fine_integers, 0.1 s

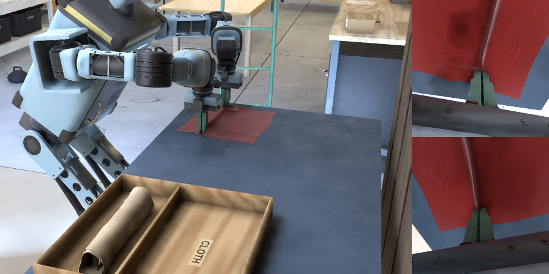R 430 -47 814, 1 0 -100, 100 -3 1, 2. L 436 199 814, 1 0 -100, -100 2 -1, 1. Base. Camera 956 -1585 1497, -29 87 -40, 95 32 1
42970,-4739,81413,22480,21903,84,198,43582,19879,81418,-21930,22343,-93,146,0,0,0

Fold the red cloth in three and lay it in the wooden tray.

42957,-4748,81484,22486,21895,41,27,43617,19905,81534,-21928,22339,-76,236,-8,-1,0
